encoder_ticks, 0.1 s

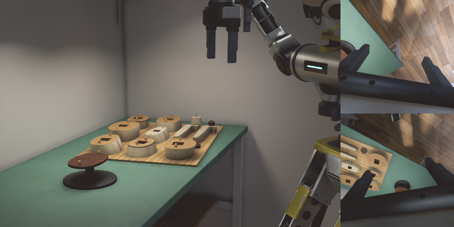R joints 157 33 -111 95 -35 105 -121, 306 -142 472, 0 0 -100, 0 100 0, 110. L joints 135 16 -124 55 -45 101 -150, 508 162 414, 0 0 -100, 0 100 0, 110. Torso joints 378. Base. Camera 1046 1286 524, -33 -92 -20, -94 34 0
3832,2426,787,3128,1654,3247,669,110,3585,2234,636,2676,1534,3201,343,110,378,0,0,2048

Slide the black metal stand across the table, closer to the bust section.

3830,2427,786,3126,1653,3246,667,110,3582,2231,635,2671,1533,3202,341,110,378,30,0,2035
